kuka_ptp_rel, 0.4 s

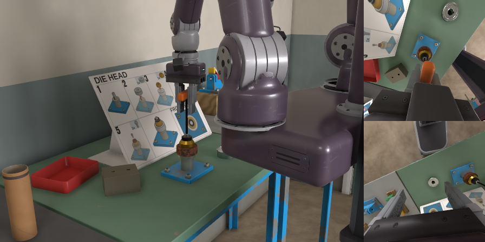R joints -8 -7 25 124 0 38 8, 315 -153 242, 0 0 -100, 0 100 0, 94. L joints -22 18 16 113 0 33 -42, 379 61 190, 1 0 -100, -90 -43 -1, 22. Torso joints 786. Base. Camera -374 733 456, 72 -63 -29, -66 -75 -2

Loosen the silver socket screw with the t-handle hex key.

L: PTP_REL {A1 -0.35, A2 -0.08, A3 0.54, A4 -0.43, A5 -0.26, A6 0.05, A7 46.01}
L: GRIP(0.0)
